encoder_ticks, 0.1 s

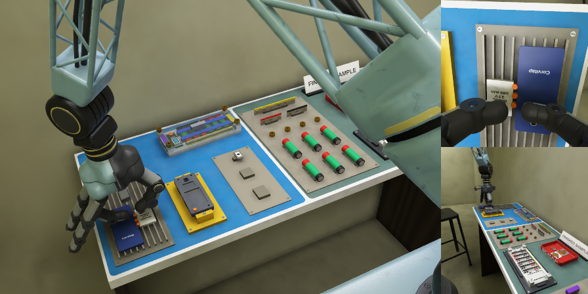R joints -24 46 4 109 -19 29 -47, 621 248 29, 1 -12 -99, 0 99 -12, 13, tips 0 -19 158, 30 125 157, 0 17 160, -30 122 159. Torso joints 549. Base. Camera -24 287 670, 73 -28 -62, -40 -91 -7
1778,2572,2091,3285,1833,2382,1516,13,0,-19,158,30,125,157,0,17,160,-30,122,159,549,0,0,2048

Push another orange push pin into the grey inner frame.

1801,2570,2108,3288,1840,2371,1500,13,0,-19,158,30,124,157,0,17,161,-30,125,156,549,0,0,2048
